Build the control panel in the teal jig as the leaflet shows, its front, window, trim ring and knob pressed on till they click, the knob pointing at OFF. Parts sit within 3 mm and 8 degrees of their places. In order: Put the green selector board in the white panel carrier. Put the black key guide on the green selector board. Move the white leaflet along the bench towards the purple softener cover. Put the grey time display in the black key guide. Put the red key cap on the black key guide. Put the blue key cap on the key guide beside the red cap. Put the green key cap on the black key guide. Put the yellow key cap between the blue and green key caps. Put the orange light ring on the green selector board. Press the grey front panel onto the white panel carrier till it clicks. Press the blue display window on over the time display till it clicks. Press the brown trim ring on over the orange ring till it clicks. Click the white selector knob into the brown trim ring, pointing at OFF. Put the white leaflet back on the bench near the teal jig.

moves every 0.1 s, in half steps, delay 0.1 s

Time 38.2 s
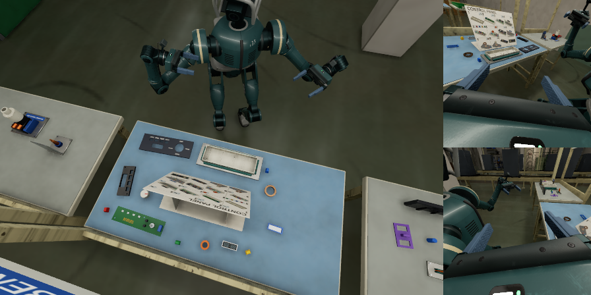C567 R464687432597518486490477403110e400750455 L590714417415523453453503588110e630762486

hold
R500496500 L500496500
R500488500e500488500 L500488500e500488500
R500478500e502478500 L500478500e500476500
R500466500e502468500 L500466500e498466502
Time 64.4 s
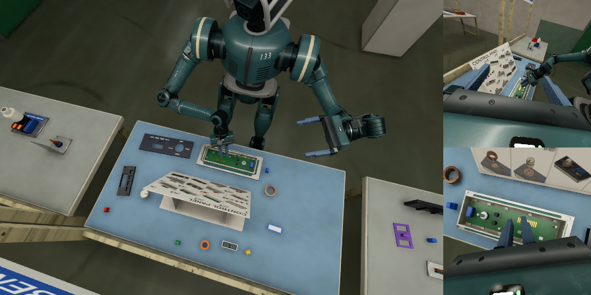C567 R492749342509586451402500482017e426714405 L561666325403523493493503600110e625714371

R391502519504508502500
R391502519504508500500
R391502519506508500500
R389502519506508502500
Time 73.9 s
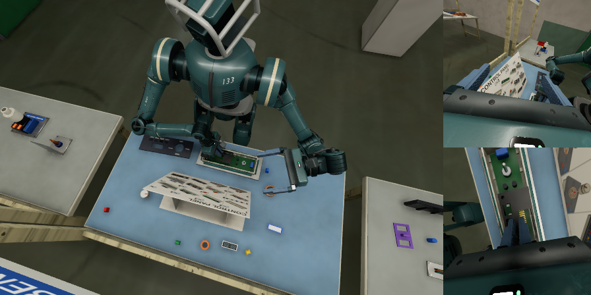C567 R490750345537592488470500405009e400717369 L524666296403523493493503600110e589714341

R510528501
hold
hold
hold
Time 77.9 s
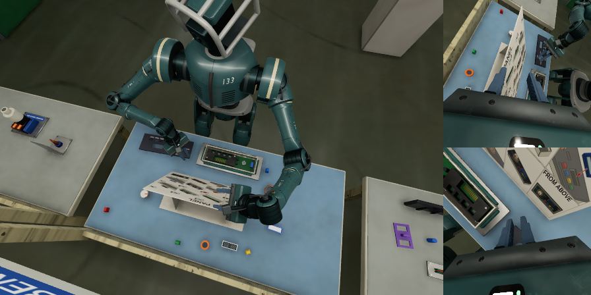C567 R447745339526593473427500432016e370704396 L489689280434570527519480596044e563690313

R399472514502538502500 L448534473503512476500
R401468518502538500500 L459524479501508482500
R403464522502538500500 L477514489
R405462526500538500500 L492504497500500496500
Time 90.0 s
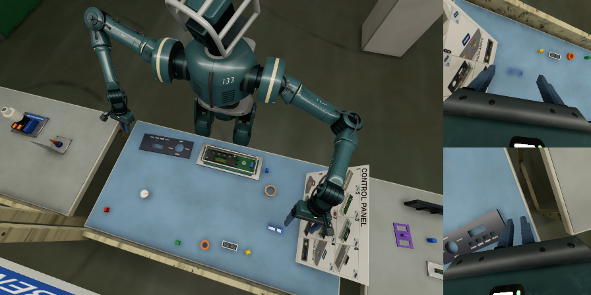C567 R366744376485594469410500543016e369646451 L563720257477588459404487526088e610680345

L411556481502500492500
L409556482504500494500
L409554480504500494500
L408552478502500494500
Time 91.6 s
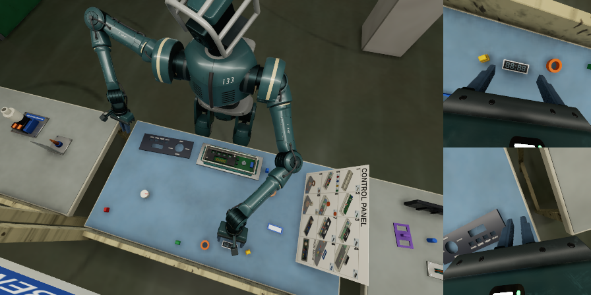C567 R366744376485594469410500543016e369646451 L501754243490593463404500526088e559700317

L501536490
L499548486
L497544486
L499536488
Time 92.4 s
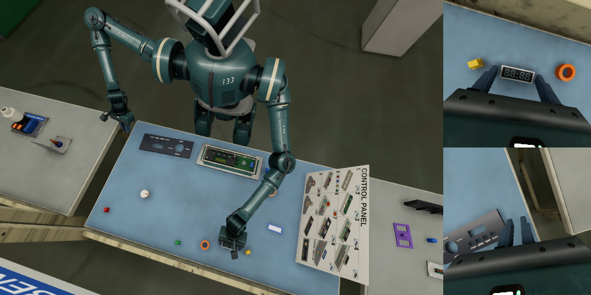C567 R366744376485594469410500543016e369646451 L501766240490592463404500526079e554703317

hold
L500500500500500500482
hold
L500500498
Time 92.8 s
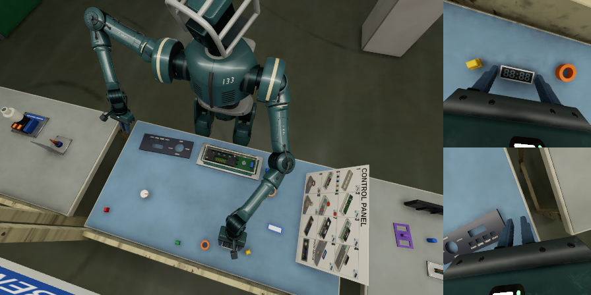C567 R366744376485594469410500543016e369646451 L501766240490592463404500526078e553703317

hold
hold
hold
L500476500
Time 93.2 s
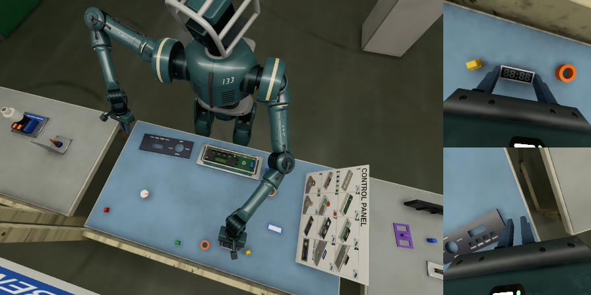C567 R366744376485594469410500543016e369646451 L501766239490592463404500526069e553703317

L500450502498502500500
L497420510498506500500
L488412525500510500500
L473430552502512500500
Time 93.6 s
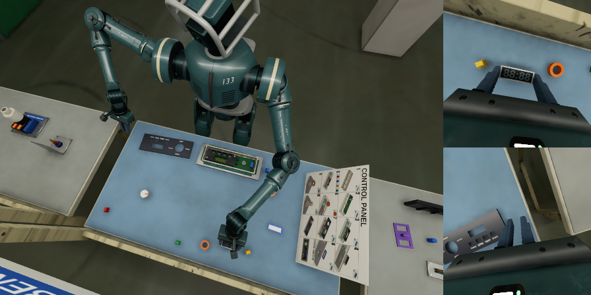C567 R366744376485594469410500543016e369646451 L500754241489592462404500529069e557701316

L461462581502514500500
L454488597500516500500
L452498601500516500500
L450502601502514500500
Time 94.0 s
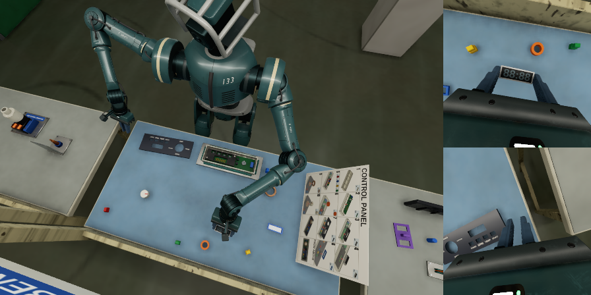C567 R366744376485594469410500543016e369646451 L493746255485592464407500538069e563700317

L450502601502514500500
L450502601502514500500
L454500597500514500500
L461500581500510500500
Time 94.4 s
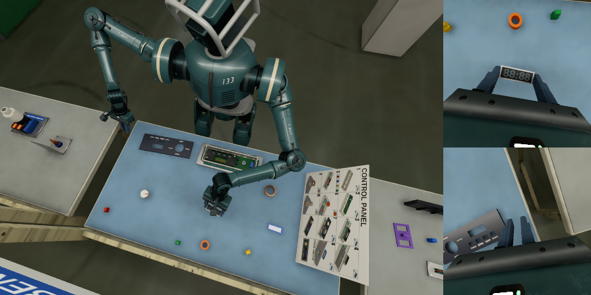C567 R366744376485594469410500543016e369646451 L482746279481592466412500548069e564704320

L472500560502506500500
L484502531502504500500
L495500510
hold
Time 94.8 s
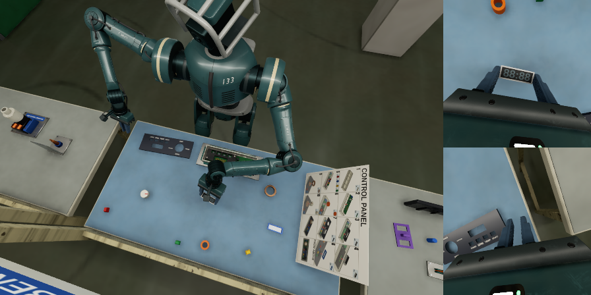C567 R366744377485594469410500543016e369646451 L477746290480592467414500552069e562706320

hold
B500500501
B499499508
B497497521
B494496536
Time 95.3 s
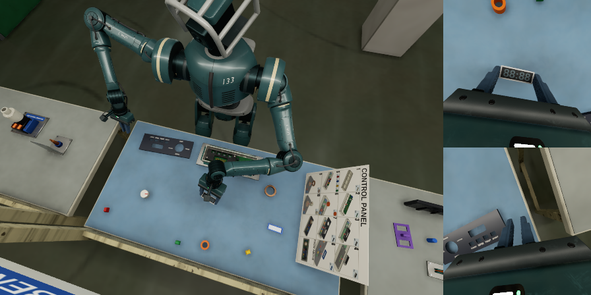C567 R366744376485594469410500543016e369646451 L477746290480592467414499552069e562706321

B491494549
B490492561
B489491569
B488491574
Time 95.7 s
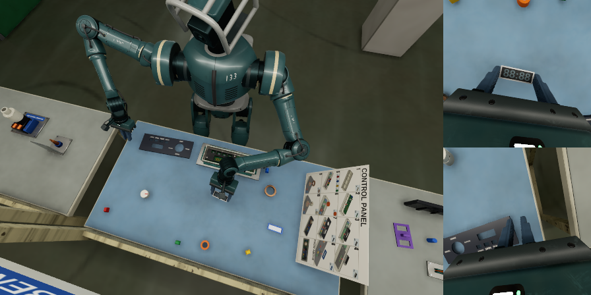C567 R371744363490594467405500530016e363646437 L493746292484592465408499539069e573706335

B488491574
B488491572
B489491567
B491492558
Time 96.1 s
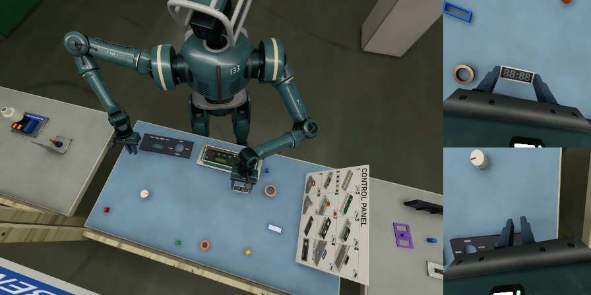C567 R381744345496594466401500511016e359646414 L514746300491592462402499521069e585706359

B493494547
R500500500 B495496533
B497498518
hold
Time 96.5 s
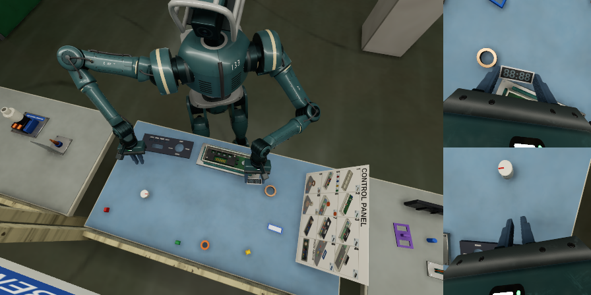C567 R391744332502594466400500495016e358646398 L530746309497592462400499505069e590706377

hold
hold
hold
hold
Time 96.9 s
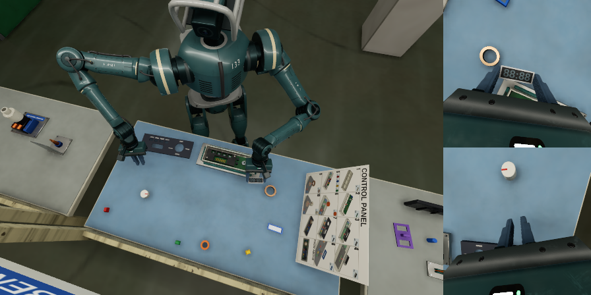C567 R392744331503594466400500493016e358646398 L532746310498592462400499503069e590706378

L481500515500502500500
L458500531500506500500
L437502546500510500500
L425504557500514500500
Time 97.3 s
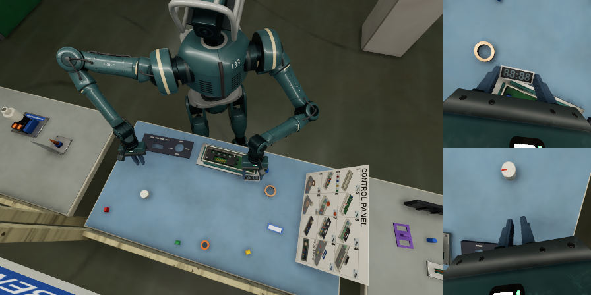C567 R392744331503594465400500493016e358646398 L528746313497592462400499505069e589707378

L418504561502516500500
L416502561502516500500
L416502561500516500500
L418502563500516500500
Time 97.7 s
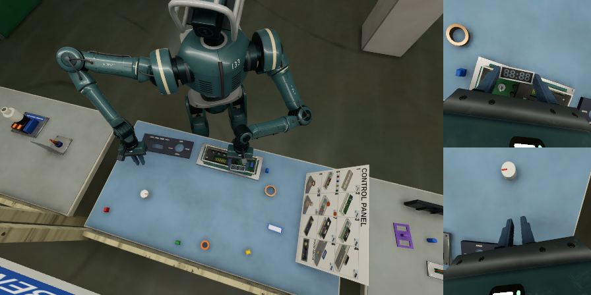C567 R392744331503594465400500493016e358646398 L509746327493592463402499517069e582711375

L420504561500514500500
L423506557500512500500e452498471
L442514542502508500500e464492474
L465518524e477500489
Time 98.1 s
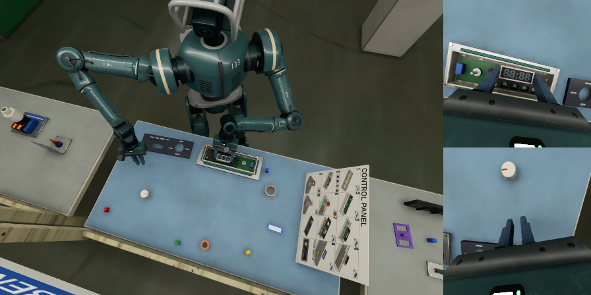C567 R392744331503594465400500493016e358646398 L494747338490592463403500526069e572714371

L485514513
hold
hold
hold
L500504498
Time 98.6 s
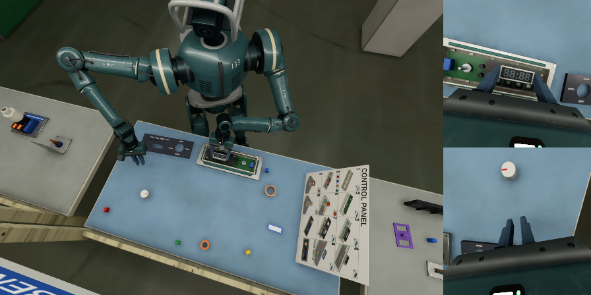C567 R392744331503594465400500493016e358646398 L490750342489593464404499527069e569714370

L502508498
L502510500
L502512500
L500512500
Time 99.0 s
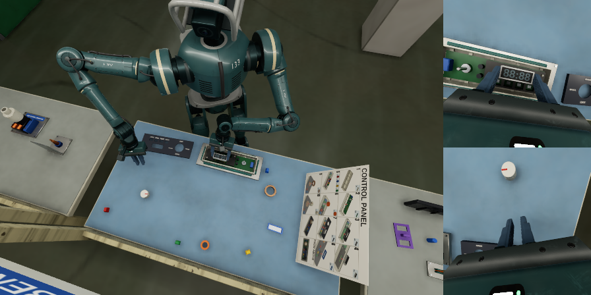C567 R392744331503594465400500493016e358646398 L490751342489593464404499527069e569714370

L500512500498500500500
L500512500
L500512500
L500512500
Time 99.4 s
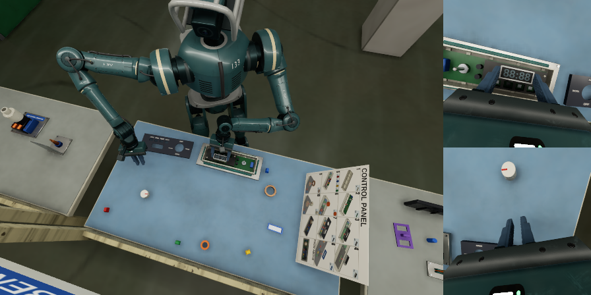C567 R392744331503594465400500493016e358646398 L490754342489592463404500527069e570715371

L500512500
L500512500
L500510500
L500510500
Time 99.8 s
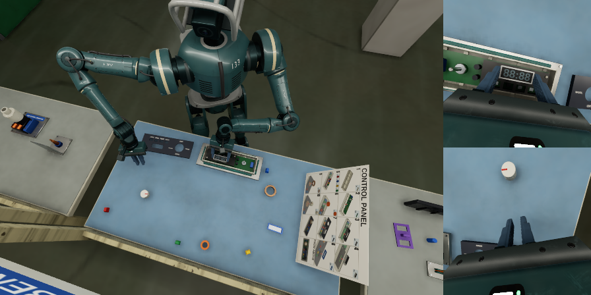C567 R392744331503594465400500493016e358646398 L490756342489592463404500527069e570716372

L500512500
L500512500
L500512500
L500512500
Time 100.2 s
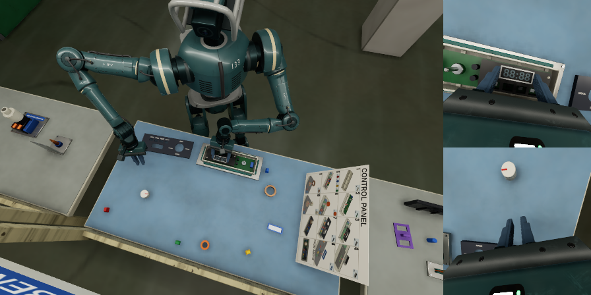C567 R392744331503594465400500493016e358646398 L490759342489592463404500527069e570717373

hold
L500504500
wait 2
L500502500
L500502500502500500510
L500500500502500500508
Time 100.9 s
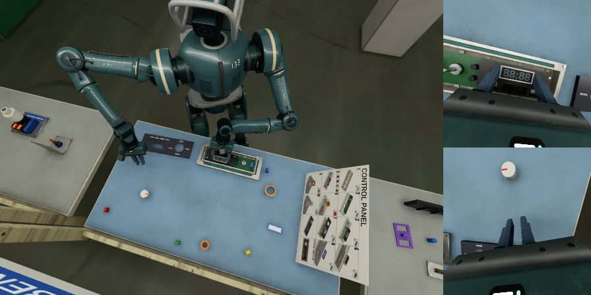C567 R392744331503594465400500493016e358646398 L490760342489592463404500527069e570717373

hold
hold
R498500498500500500514 L502498498
R485502483 L500482500
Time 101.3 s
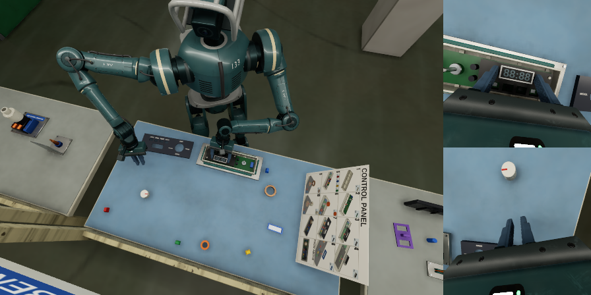C567 R392744331503594465400500493016e358646398 L490760342489593464404500527077e570717373

R468506464500502500500 L504464500
R450508445500504500500 L520444503
R440510432500506500500 L545438507
R435510426498506500500 L573454512500498500500
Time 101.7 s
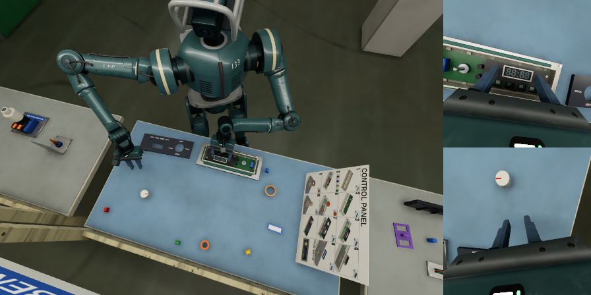C567 R386745324502594465400501495030e358648395 L492753342489593464404499527077e571715372

R433510426498506500500 L593480512
R433510426498508502500 L605494514502496498500
R433510424498508502500 L607498513
R433510424498506500500 L605498516
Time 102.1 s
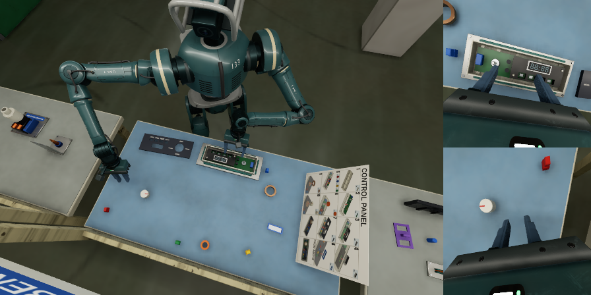C567 R374747310501593464400501499030e357656388 L507747344490593464404499526077e588710379

R433510424498506500500 L605498516502496500500
R435508424498506502500 L605498516
R437510428498506502500 L605498514502496498500
R448508441 L605496514e564438590
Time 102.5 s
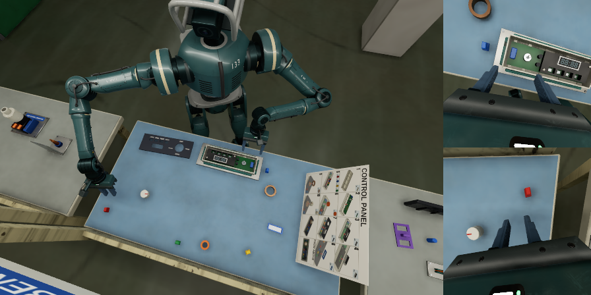C567 R358749292499593463400501504030e358667380 L532746347491593465403499524077e606702396

R463504458498504502500 L607498513e554432595
R481502477 L607498515502498500500e542434596
L607498515502496500500e530438592
L605496514e519436583
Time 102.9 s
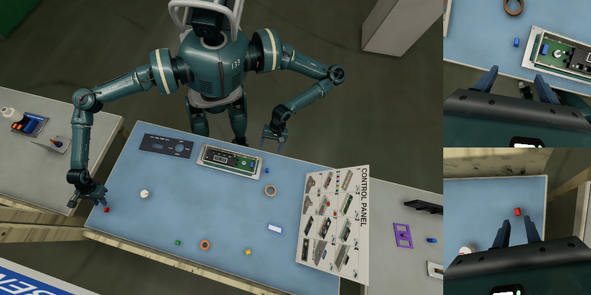C567 R349750283498593462400500507030e361674373 L555745350492593465403500522077e618688416

R498500500500500500500 L601496514500496498500
L583498511
R500500500 L561500508
L532500504502500500500
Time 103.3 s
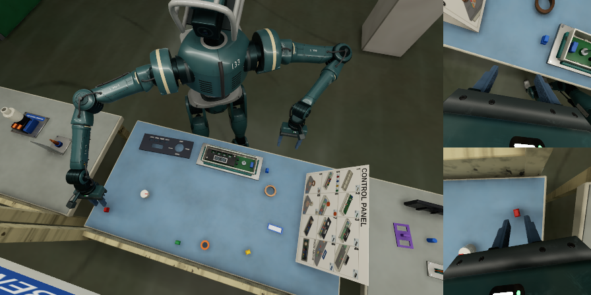C567 R349750283498593462400500507030e361675373 L575745353493594465402500520077e621676432

hold
hold
L500500500
R500504500500498500491
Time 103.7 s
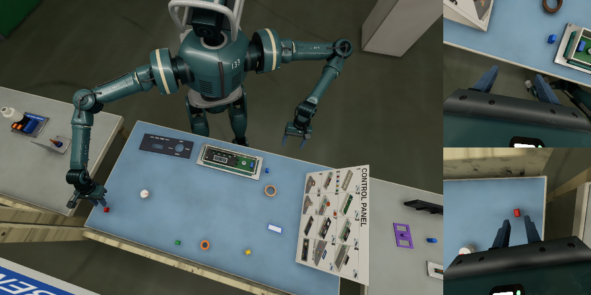C567 R349750283498593462400500507030e361675373 L579745353493594466402500520077e621675434

R502516494500494500500
R501532488500490500500
R501540484500488500500
R501540484500490500500
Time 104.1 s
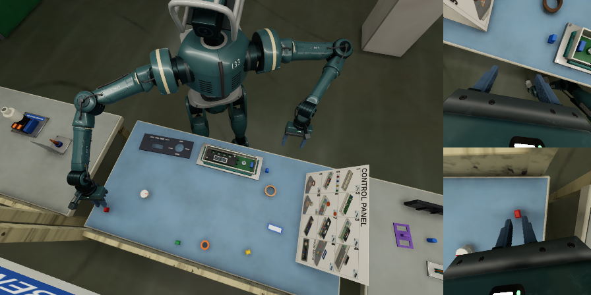C567 R349753281499593462400500503021e362677371 L579745353493594466402500520077e621674434

R501532488
R502524492
R500516494
R500510496
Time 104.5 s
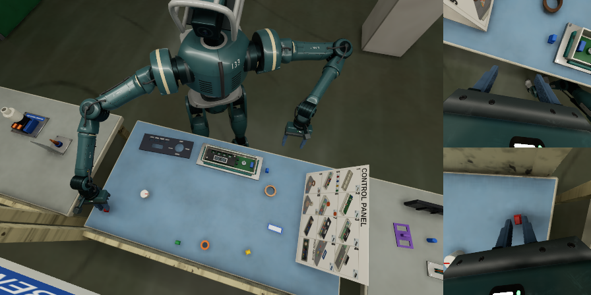C567 R349760279501593462400500499021e364682367 L579745353493594466402500520077e621674434

hold
hold
R500500500500500500486
hold
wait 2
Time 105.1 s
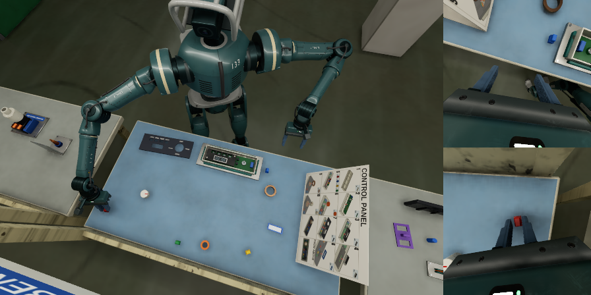C567 R349762278501593462400500499021e365683366 L579745353493594466402500520077e621674434

hold
hold
hold
R500500500500500500496
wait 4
R500476500
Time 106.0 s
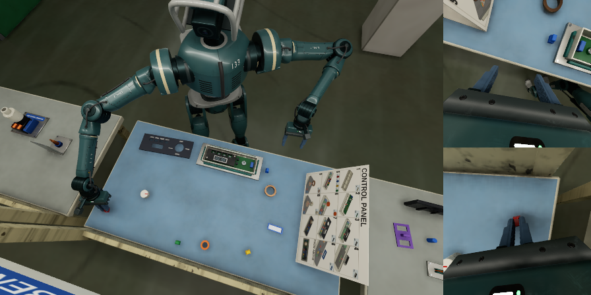C567 R349762278501593462400500499011e365683366 L579745353493594466402500520077e621675434

R504448500500496500500
R521424509500490500500
R543422519500484500500
R570444532500478500500
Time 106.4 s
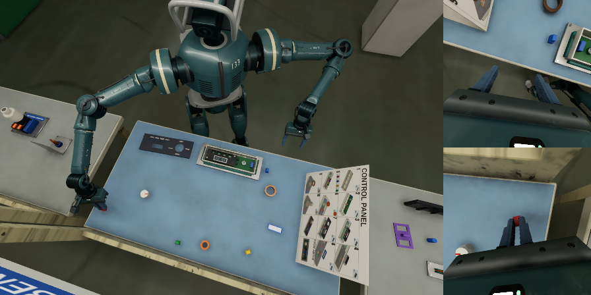C567 R352750279502593462400500494011e363678369 L579745353493594466402500520077e621674434

R593476540500476500500
R605496548500476498500
R607500549500476498500
R607500547502474498500
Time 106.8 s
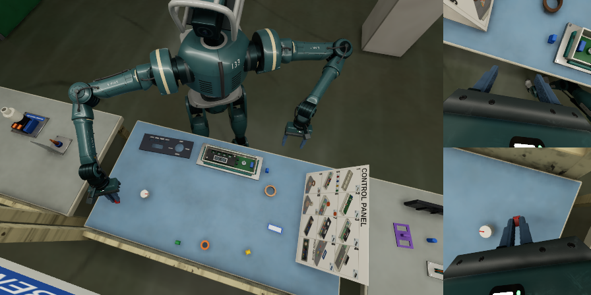C567 R369745287507592463402499479011e359670377 L579745353493594466402500520077e621675434

R607500547502474500500
R607500547500474500500
R607498547500474498500
R607498547500472498500
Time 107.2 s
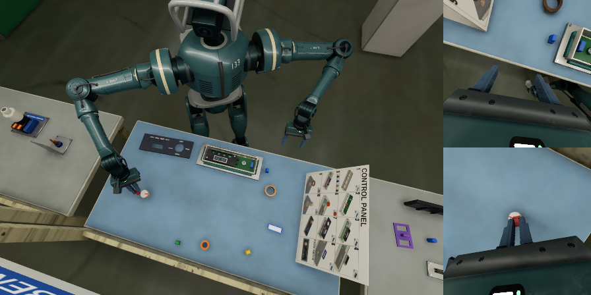C567 R395745298515593465409499459011e358667379 L579745353493594466402500520077e621675434

R607500547500472498500
R607500547500472500500
R607498547500474500500
R605498548500474500500
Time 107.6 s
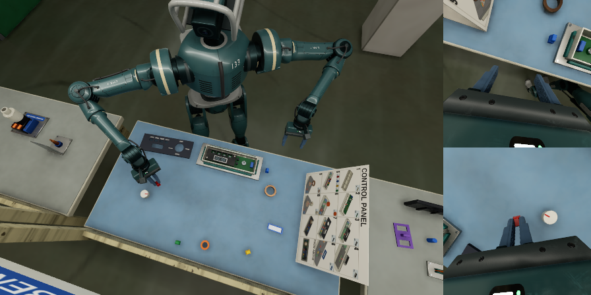C567 R418745308521593469419499441011e359669377 L579745353493594466402500520077e621675434

R605498548500472498500
R607498547500472498500e520544461
R607498547500472500500e529548450
R607498547500474500500
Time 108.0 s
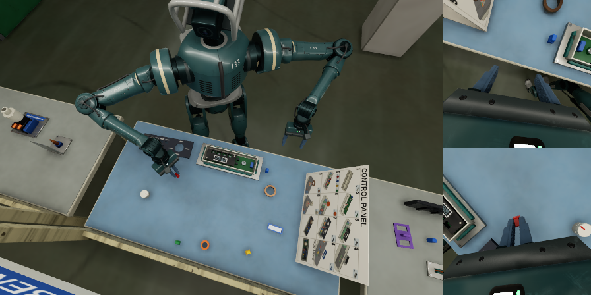C567 R440745318528593474432500426011e362678371 L579745353493594466402500520077e621675434

R605500548500474500500
R605500550500474500500
R607498549500474498500
R607498547500476498500
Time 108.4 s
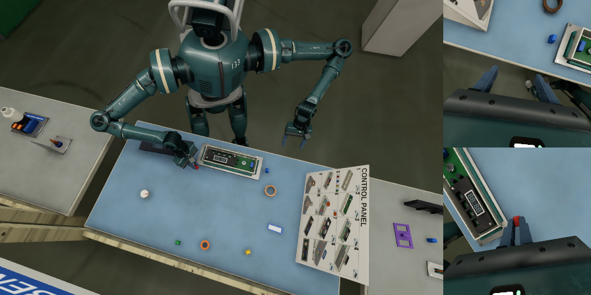C567 R463745328532593480448500415011e371690359 L579745353493594466402500520077e621674434

R605500550500476500500
R605500550500476500500
R603500550500478500500e603544450
R601508548500482500500
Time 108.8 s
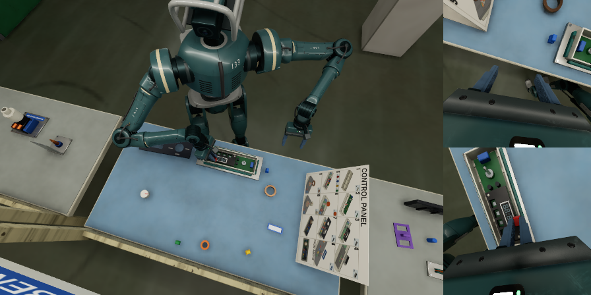C567 R482745337535593486462500408011e390704347 L579745353493594466402500520077e621675434

R593520542500484500500
R562534528
R527542514
R506530506
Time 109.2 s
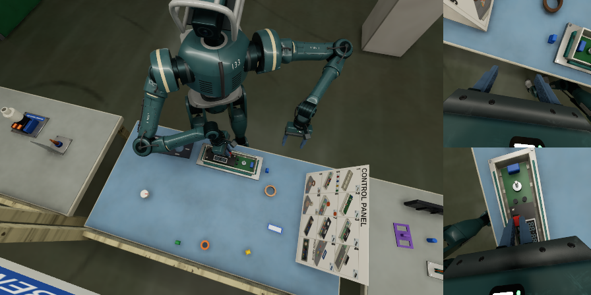C567 R501750345535593490472500404011e409712341 L579745353493594466402500520077e621675434

R500512500
hold
hold
hold
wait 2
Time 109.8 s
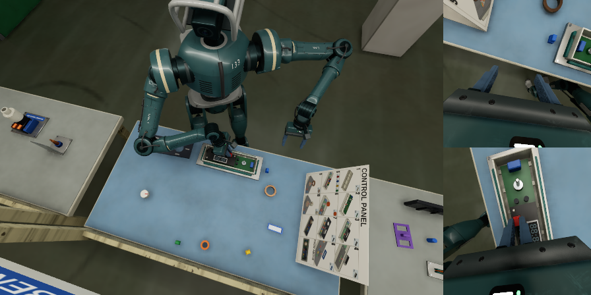C567 R502754346536593490472500404011e409713342 L579745353493594466402500520077e621675434

R500500498
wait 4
R500500502
R500504502500498500500
R500508502
